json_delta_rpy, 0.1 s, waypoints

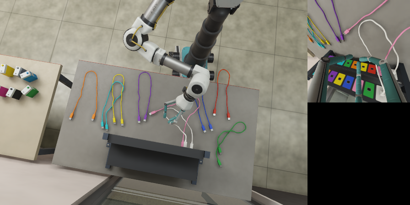R 587 -255 133, 45 -37 -81, 62 78 -2, 18, tips 0 -29 200, 8 4 199, -7 4 199. Base. Camera 712 -332 1218, -20 -1 -98, -3 100 0

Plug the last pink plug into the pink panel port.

{"arm": {"position": {"x": -38.0, "y": -61.3, "z": -60.0}, "rotation": {"roll": -0.3, "pitch": 0.4, "yaw": -19.7}, "thumb": {"thumb_x": 0.0, "thumb_y": -0.8, "thumb_z": -0.1}, "index": {"index_x": -0.2, "index_y": 0.0, "index_z": -0.1}, "middle": {"middle_x": 0.2, "middle_y": -0.3, "middle_z": -0.1}}, "base": {"forward": 0.0, "left": 0.2, "turn_left": 0.0}}
